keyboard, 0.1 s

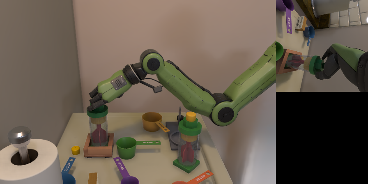R -130 371 729, -60 67 44, -59 0 -81, 34, tips 15 13 124, 15 81 126, 6 44 74, -10 40 66. Base. Camera 553, 0 41 91, 100 0 0

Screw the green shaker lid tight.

> x10 thumb 0 2 0 index 0 -1 0
